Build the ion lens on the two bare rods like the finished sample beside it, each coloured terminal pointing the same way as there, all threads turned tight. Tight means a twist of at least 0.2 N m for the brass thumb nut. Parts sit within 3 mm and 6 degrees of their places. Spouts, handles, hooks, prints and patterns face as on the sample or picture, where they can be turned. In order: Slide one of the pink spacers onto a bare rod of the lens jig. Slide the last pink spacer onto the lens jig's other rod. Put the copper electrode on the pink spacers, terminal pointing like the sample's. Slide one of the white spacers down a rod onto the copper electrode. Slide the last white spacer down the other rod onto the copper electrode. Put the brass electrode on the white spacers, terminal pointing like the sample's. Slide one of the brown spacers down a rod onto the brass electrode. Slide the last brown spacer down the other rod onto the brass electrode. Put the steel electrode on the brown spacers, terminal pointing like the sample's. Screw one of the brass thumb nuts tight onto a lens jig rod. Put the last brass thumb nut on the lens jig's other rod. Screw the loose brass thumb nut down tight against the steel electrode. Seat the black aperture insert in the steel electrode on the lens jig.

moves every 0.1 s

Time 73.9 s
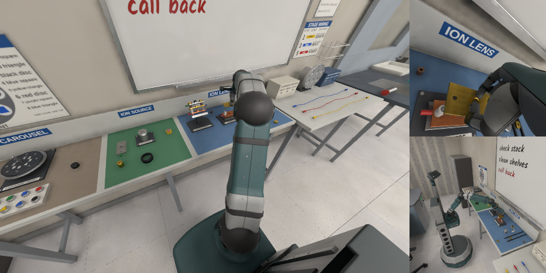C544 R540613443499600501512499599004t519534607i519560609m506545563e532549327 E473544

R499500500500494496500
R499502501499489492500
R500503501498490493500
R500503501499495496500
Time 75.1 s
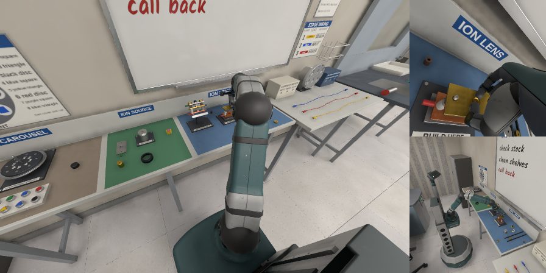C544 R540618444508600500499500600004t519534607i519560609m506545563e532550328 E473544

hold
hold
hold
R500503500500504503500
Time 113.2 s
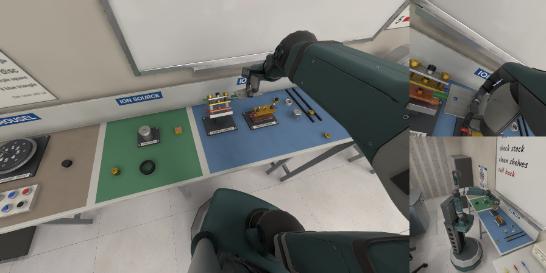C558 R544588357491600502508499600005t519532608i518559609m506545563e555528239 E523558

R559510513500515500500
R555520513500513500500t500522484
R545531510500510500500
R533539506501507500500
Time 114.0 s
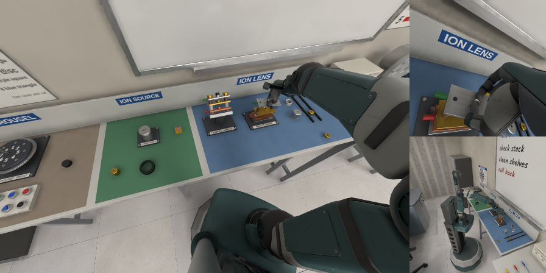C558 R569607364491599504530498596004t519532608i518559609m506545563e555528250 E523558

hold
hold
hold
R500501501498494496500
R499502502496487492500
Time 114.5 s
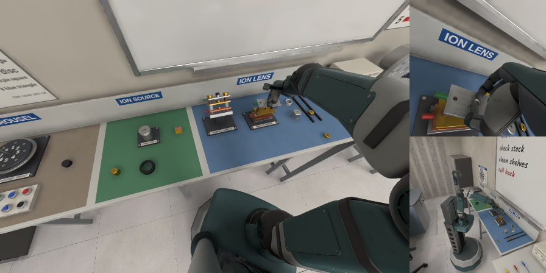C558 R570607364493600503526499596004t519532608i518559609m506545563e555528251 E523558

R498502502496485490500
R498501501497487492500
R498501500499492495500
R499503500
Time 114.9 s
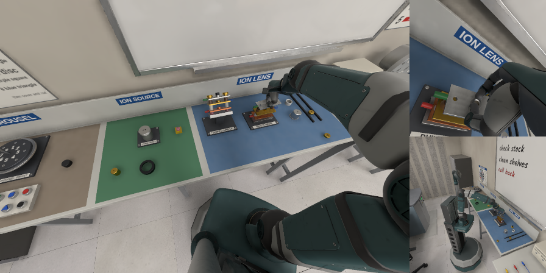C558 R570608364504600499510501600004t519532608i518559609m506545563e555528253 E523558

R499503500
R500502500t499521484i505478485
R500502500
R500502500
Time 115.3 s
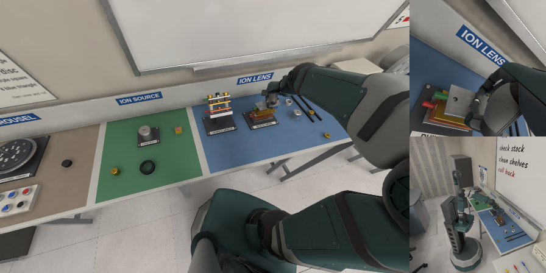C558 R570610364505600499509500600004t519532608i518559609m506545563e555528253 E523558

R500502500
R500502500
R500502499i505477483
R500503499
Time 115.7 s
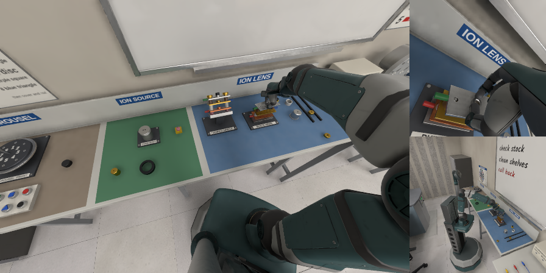C558 R570611364505600499509500600004t518533607i518559610m506545563e556528253 E523558

R500503500
R500503500
R500504500
R500505500
R500500500
hold
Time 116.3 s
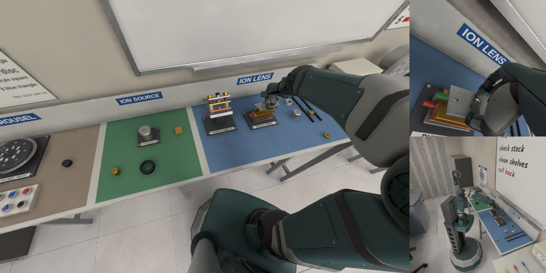C558 R570611364505600499509500600004t518533607i518560610m506545563e556528254 E523558

hold
hold
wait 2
R500495499
R500490499
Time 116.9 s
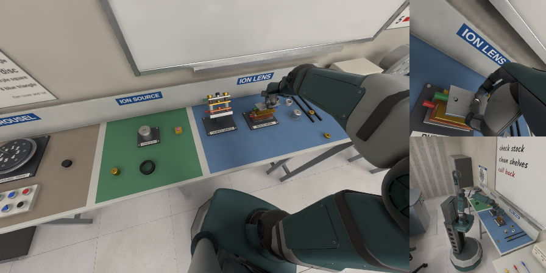C558 R570610364505600499509501600004t518533607i518559610m506545563e556528253 E523558

R500491500
R500495501500500500500
hold
R500498500
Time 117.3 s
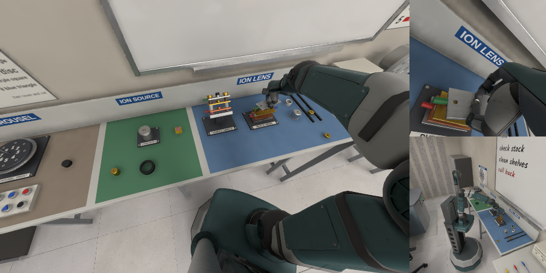C558 R570609364505600499509501600004t517533607i518560610m506545563e555528253 E523558

hold
R500501499505502501500t501519486i505476482
R500503498509504502500
R500503497507503501500
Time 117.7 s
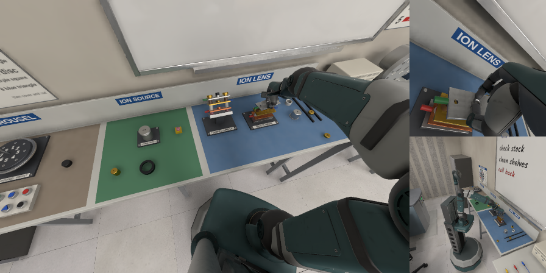C558 R569609364504600505512494599004t516533607i518560610m506545563e555528250 E523558

R500504499
R500505500
R500505500
R500506499
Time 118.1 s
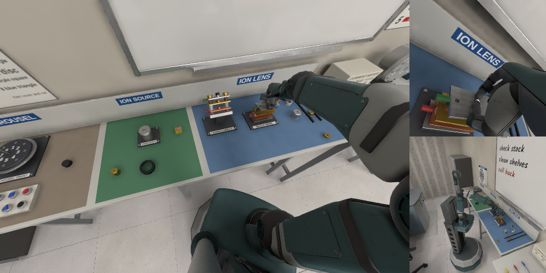C558 R569610364503600508513492599004t516534606i518560610m506545563e555528250 E523558

R500500500500500500500
hold
hold
hold
Ri505476480
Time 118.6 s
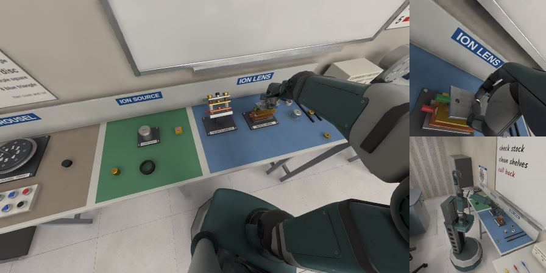C558 R569610364503600508513492599004t516534606i518560611m506545563e555528250 E523558

hold
hold
R501497500
R501495500
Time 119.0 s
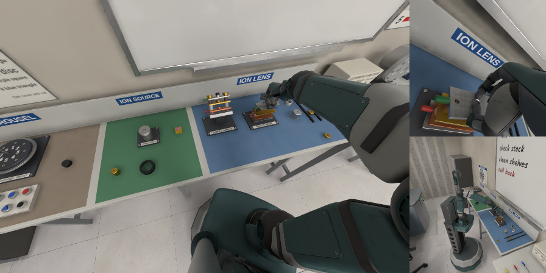C558 R569610364503600508513492599004t516534606i519560611m506545563e555528249 E523558

R500495500
hold
hold
hold
R501500499501503502500
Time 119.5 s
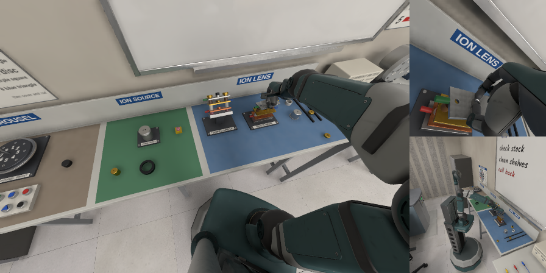C558 R569609364503600508513492599004t516534606i519560611m506545563e555528249 E523558

R501501498505507505500t502519488
R501501498508509506500
R501501498507507505500
R501502499504505503500
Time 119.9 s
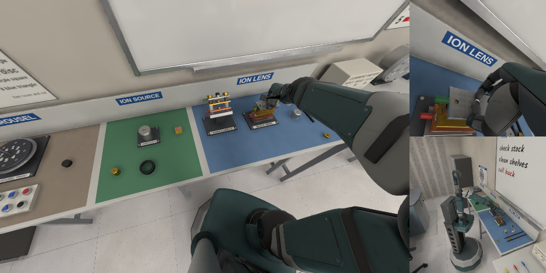C558 R569610364497599516523485596004t516533607i519559610m506545563e554528247 E523558

R501503500
R500502500
R500502500500500500500
R500502499
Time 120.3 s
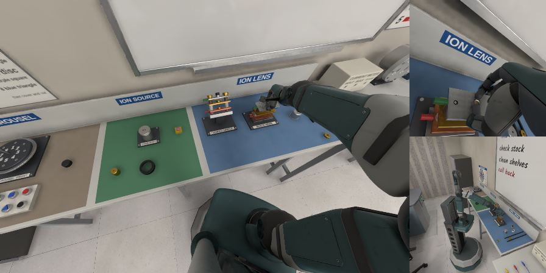C558 R570611364496598518525484595004t516533607i519559610m506545563e555528247 E523558

R500503499
R500503500
R500503500
R501503499
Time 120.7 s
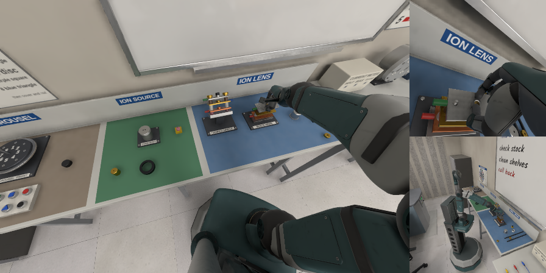C558 R569612364496598518525484595004t516533608i519559609m506545563e555528247 E523558

R500502499
R500502499
hold
hold
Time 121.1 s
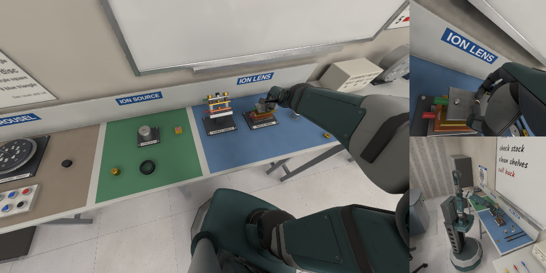C558 R569613364496598518525484595004t516533607i519559609m506545563e555528248 E523558

hold
R501501500500501501500
R502501501500503502500
R503501502501503502500
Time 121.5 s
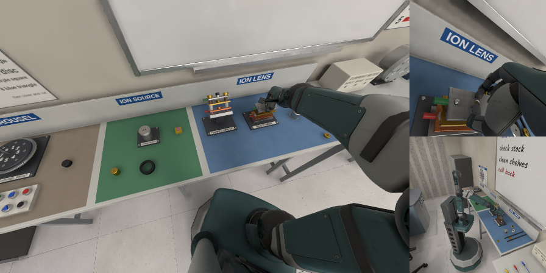C558 R569613364495598517527485595004t516533607i519559609m506545563e555528248 E523558

R502502501
Rt504520487i504477482
hold
hold
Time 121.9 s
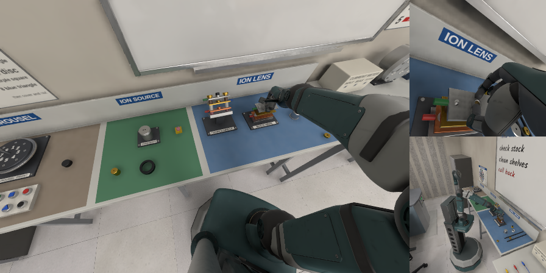C558 R570613364494598518529484595004t515533607i519559609m506545563e555528248 E523558

R501502501499500500500
R501501502495497498500
R501501502491494496500
R500501502493495497500
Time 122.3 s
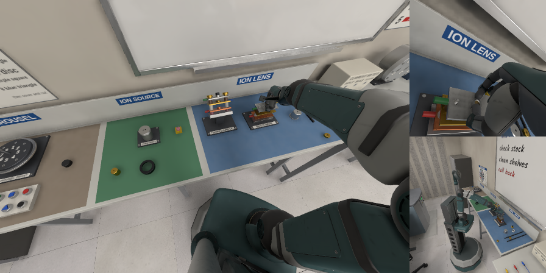C558 R570613364496599511524490597004t516533607i519559609m506545563e555528250 E523558

hold
hold
R501499500t503516492i503482487
R502495500t501506497i501493496
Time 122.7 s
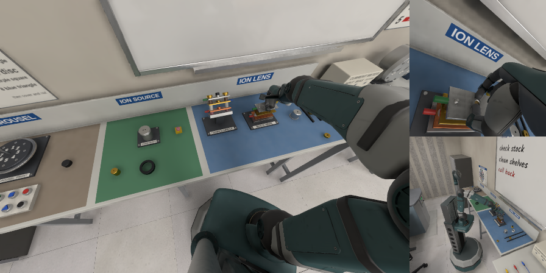C558 R570613364497600509522492597004t516533607i519559609m506545563e555528251 E523558

R506486499500501499500t500499500i500501500
R514479496500502499500t500496501i500504500
R530482489499506499500t499494501i499506500
R544491483498510500500t499486500i498517499m500499505
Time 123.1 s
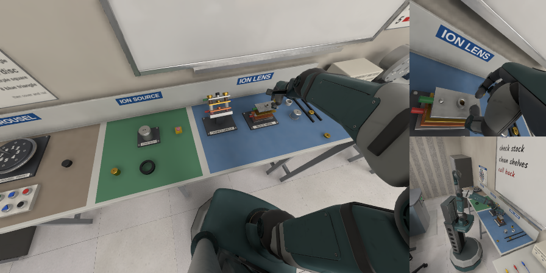C558 R576607362498600508526492596009t516529608i519562609m506545563e555528248 E523558

R552501480498512500500t498482507i497522507m500500506
R555507479499513499500t497485507m500500507
R556512478499513499500t498491505i498509505m500500506
R556515478498513499500m500499505
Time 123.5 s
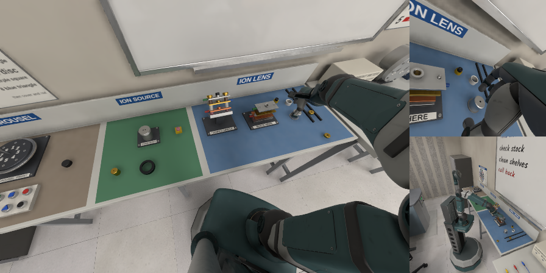C558 R598609355500600507543494590037t514512615i516583616m506544571e555528248 E523558

R556516478498513499500
R556516478498512499500t502499500
R556517477498512499500
R556518478498512499500
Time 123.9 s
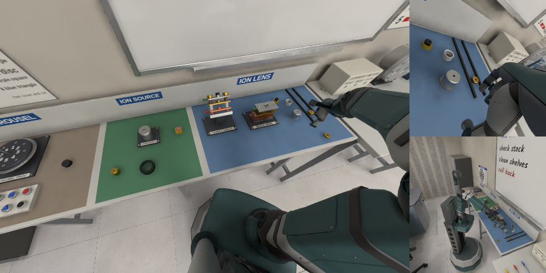C558 R620615347501600504559496581039t515510615i515584616m506543574e560528253 E523558

R554519479498511500500
R549520480499510500500
R537519484499507499500
R524515489500504499500
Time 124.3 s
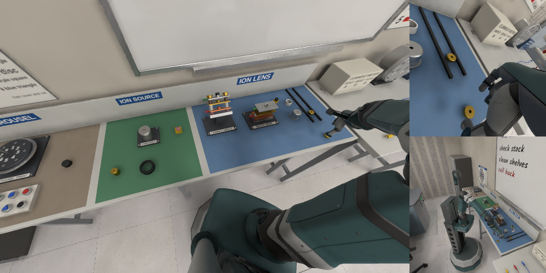C558 R639623340501600502569498572039t515510615i515584616m506543574e567530259 E523558

R512509493500502499500
hold
hold
hold
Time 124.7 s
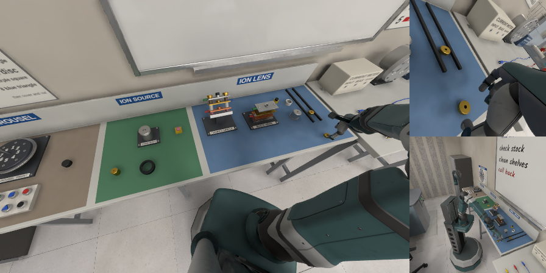C558 R642626338502600502571497571039t515510615i515584616m506543574e569530260 E523558

R501504500t500503496i500495493
R501509501t500505493
R501515502t501505493i501496493
R501518502t501504495i501496497
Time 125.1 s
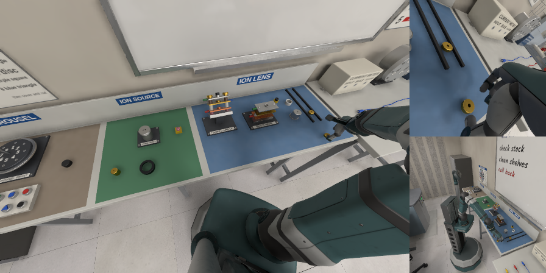C558 R642630339502600502570497571031t516515608i516578608m506543574e571531262 E523558

R500517501t501505498i501496499
R499515500t501505499i501495500
R500510500t500505500i500495500
R500506500t500504500i500495500
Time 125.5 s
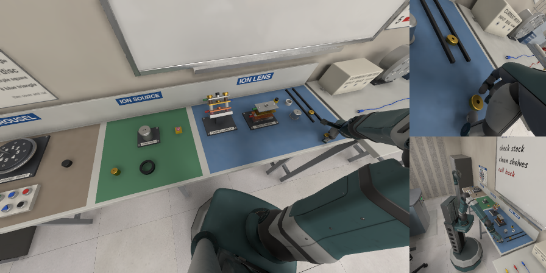C558 R642636339502600502570497571022t516521607i517572608m506543574e573532264 E523558

Ri500495500
Rt501502500i501495500
Ri501495500
Rt501503500i501495500
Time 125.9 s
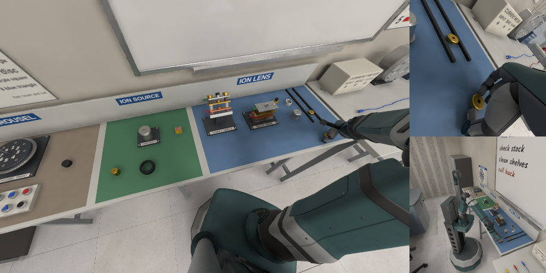C558 R642636339502600502570497571017t517523607i518567608m506543574e573532264 E523558

Rt500504500i500495500
Rt500504500i500495500
Rt500504500i500495500
Rt500502499i500497499
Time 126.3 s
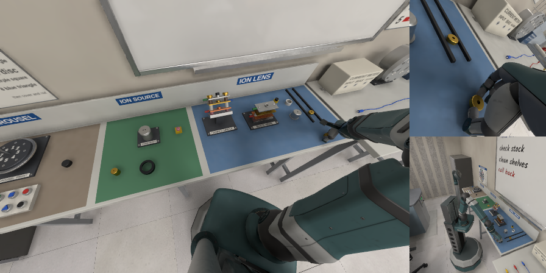C558 R642636339502600502570497571011t517526607i518562608m506543574e573532264 E523558

Rt501507497i502493496m500501498
Rt501512494i502488492m500500497
Rt501513494i503487492m500500497
Rt500514494i503484492m500500497
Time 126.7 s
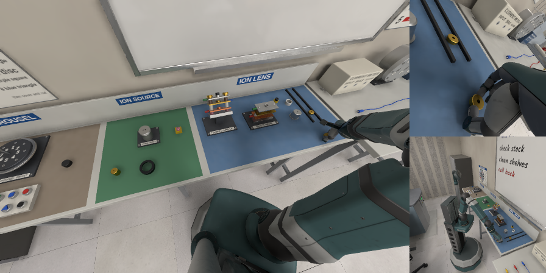C558 R642636339502600502570497571010t518528607i518563608m506543571e573532264 E523558

Rm500500497
R500496500i503484491m500500497
R497490501m500500497
R488483504500498500500
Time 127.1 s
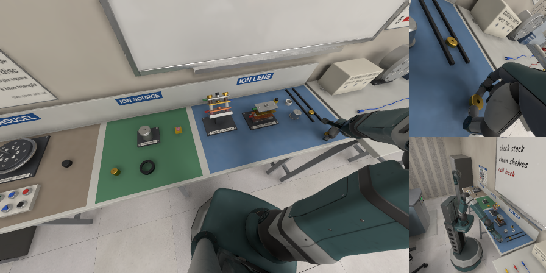C558 R641633339502600502570497571010t518528607i519563609m506544567e572531264 E523558

R477479507500495500500m500500497
R466476510500493500500
R458476513500491500500
R453478515500489500500m500501498
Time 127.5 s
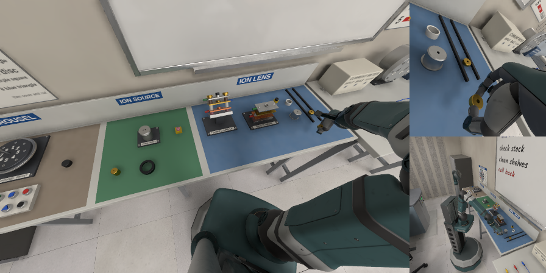C558 R627623343502600502561497579010t518528607i519563609m506544564e564529257 E523558

R451480516500489501500
R449481517500488501500
R449482517500488501500
R448483517500488501500
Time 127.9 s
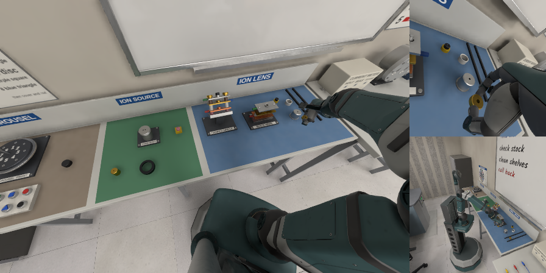C558 R606615349502600502547497588010t518528607i519563609m506544563e557528250 E523558

R448483517500487501500
R448483517500487501500
R447484517500487501500
R446485517500487501500
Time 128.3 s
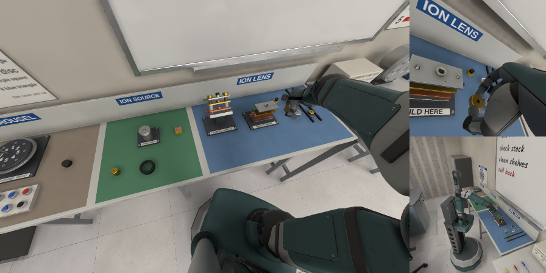C558 R588609354501600502532497595010t518528607i519563609m506544563e554527246 E523558

R446487517500487501500
R448492517500487500500
R452499515500488500500
R465506511500492501500
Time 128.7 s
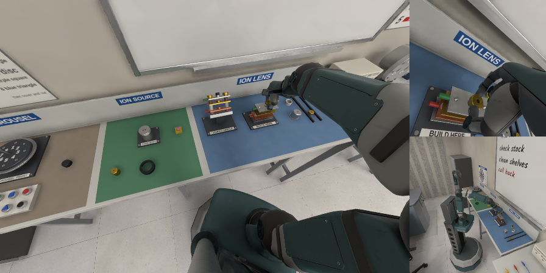C558 R566606360501600502512498599010t518528607i519563609m506544563e554527246 E523558

R478511507500495501500
R489508504
R495503501
R498500500
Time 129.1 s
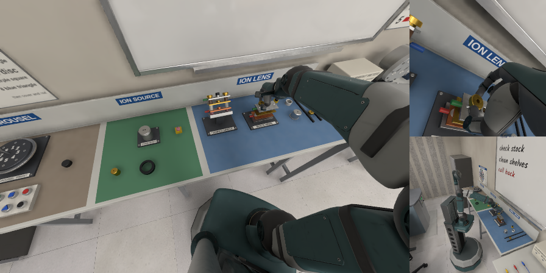C558 R562609361500600502509498600010t518529607i519563609m506544563e555528248 E523558

hold
hold
R500502500
R500505500
R500506500
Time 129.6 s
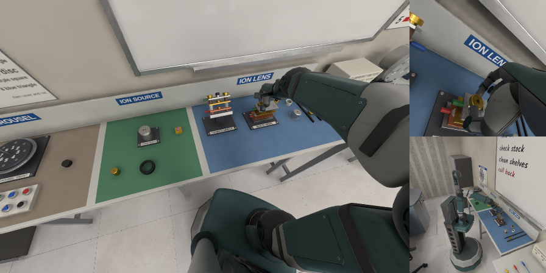C558 R562610361500600502509498600010t518529607i519563609m506544563e555528249 E523558

R500505500
R501505500
R501505500
R500503500
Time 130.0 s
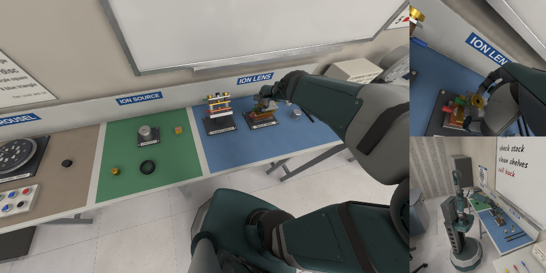C558 R562612362500600502509498600010t518528607i519563609m506544563e555528250 E523558

R500502500
R500502500500500500500
hold
R500500500
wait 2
Rt501514493m500501500
Rt501512495i501486492
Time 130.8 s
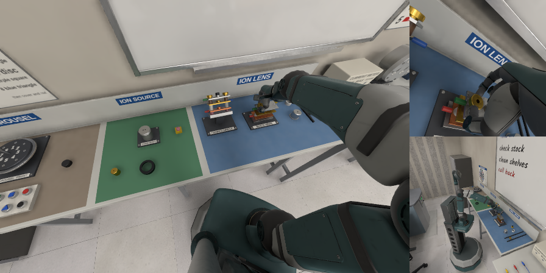C558 R562612361500600502509498600010t518528607i519563609m506545563e555528249 E523558

Rt500505498i500494497m501500500
Rt500499500i501500500m500499500
Rt499497500i501503500
hold
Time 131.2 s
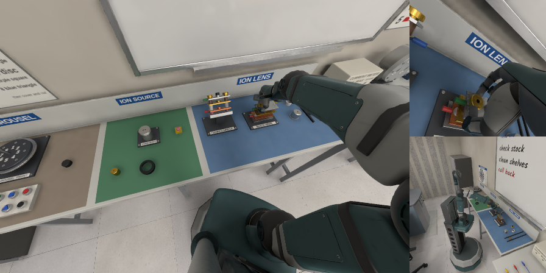C558 R562612361500600502509498600012t519527607i519564609m506544563e555528249 E523558

hold
Ri500502500m500500501
Rt500502500m500499505
Rt500502499i499501499m500500506
Ri499500499m500500506
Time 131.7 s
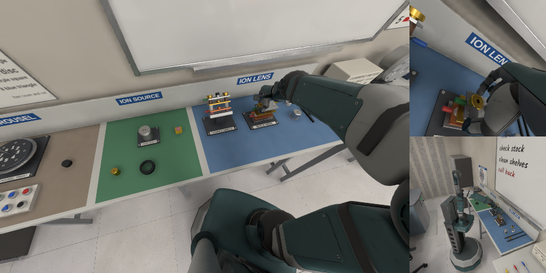C558 R562612361500600502509498600014t518526607i518567608m506544567e555528249 E523558

Rm500500506
Rt499497500i499504500
R504501492500501500500t499495500m500500503
R509501484499503500500
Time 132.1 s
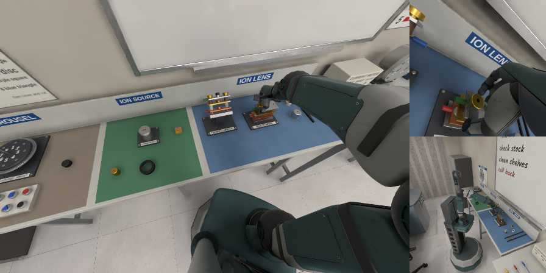C558 R562612360500600502510498599017t517524607i517570608m506544573e555528248 E523558

R510501499t500498500m500500501
R507501522m500500501
R501501524500499500500
R493500509500498500500
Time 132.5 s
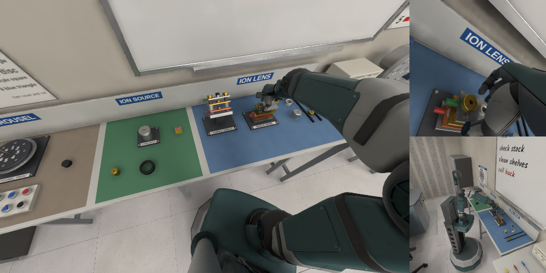C558 R565613364500600501512499599021t515521607i517571608m506544574e555528252 E523558

R488499500501498500500t502502499
R488501503500498500500
R489500506500497500500t505504498
R490500508500497500500
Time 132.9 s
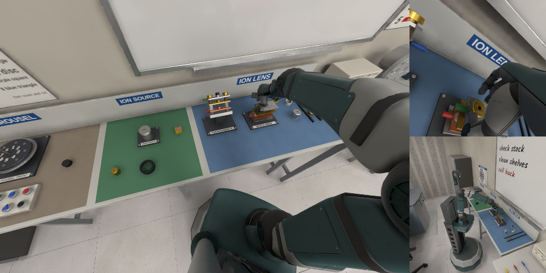C558 R560612364500600501508499600023t516520608i517571608m506544574e555528253 E523558

R492500493
R494500474t500505498
R500499475t500502499
R507500491500502500500t499499501
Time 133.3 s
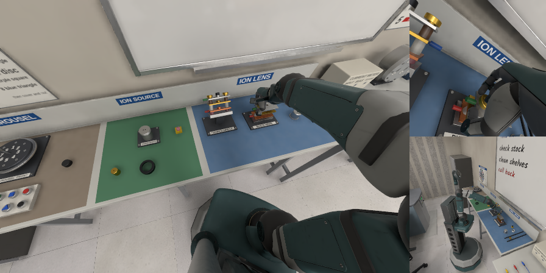C558 R558612358500600502506498600018t518525605i517572608m506544574e554527247 E523558

R512501501500503500500
R515501498500503500500
R514501495499503500500t499499500i499497499
R512501494499504500500
